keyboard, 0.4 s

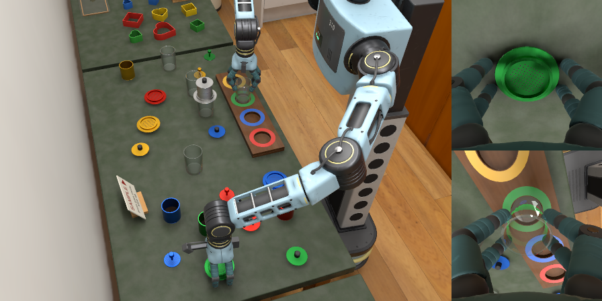R 62 1042 1245, 0 100 0, 100 0 -9, 38, tips 19 -27 131, 19 27 131, -19 29 131, -19 -28 131. L -15 1114 593, 0 100 0, -16 0 99, 79, tips 19 47 131, 19 -48 131, -19 -48 131, -19 48 131. Base. Camera 1128, 0 74 67, 100 0 0

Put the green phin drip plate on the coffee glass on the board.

R> r6 z19 thumb 1 -18 1 index -1 22 2 middle -1 23 2 ring -1 -22 2 L> x14 thumb 0 -4 0 index 0 4 0 middle 0 3 0 ring 0 -4 0
